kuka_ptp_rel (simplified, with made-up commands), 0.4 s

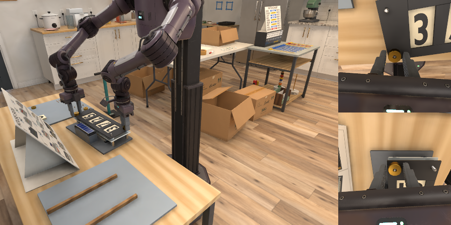R joints 55 35 -84 74 -67 -23 15, 477 -190 77, 0 0 -100, -95 -31 0, 33. L joints 59 31 -104 100 -63 -31 -27, 329 95 78, 0 0 -100, -2 -100 0, 33. Torso joints 852. Base. Camera 689 971 618, -51 -73 -46, -82 58 -1

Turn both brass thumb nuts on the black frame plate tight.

R: PTP_REL {A1 6.83, A2 -0.34, A3 -11.32, A4 1.28, A5 3.99, A6 5.99, A7 -45.07}
L: PTP_REL {A1 -6.79, A2 1.03, A3 8.73, A4 -0.62, A5 -4.58, A6 -4.51, A7 47.02}
